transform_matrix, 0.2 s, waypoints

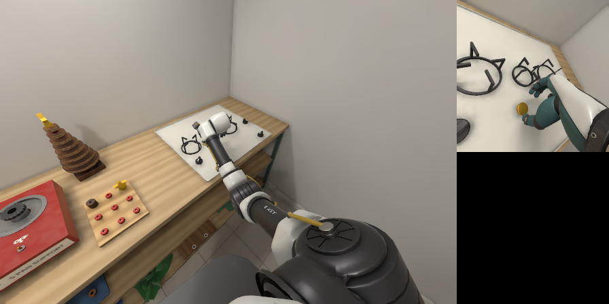R 635 -387 64, 2 -2 -100, 86 -50 3, 47, tips 15 16 124, 24 78 125, 7 78 125, -10 40 66, -21 39 59. Base. Head -36 41. Camera 92 -53 611, 57 -43 -70, -58 -81 4
matrix: 0.504 0.864 0.022 0.635 0.864 -0.504 -0.018 -0.387 -0.005 0.028 -1.000 0.064; gripper: 0.047; thumb: 0.015 0.016 0.124; index: 0.024 0.078 0.125; middle: 0.007 0.078 0.125; ring: -0.010 0.040 0.066; little: -0.021 0.039 0.059
base: 0.000 0.000 0.000
head: -0.620 0.723

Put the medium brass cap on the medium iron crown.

matrix: 0.504 0.863 0.032 0.631 0.864 -0.504 -0.015 -0.388 0.004 0.035 -0.999 0.033
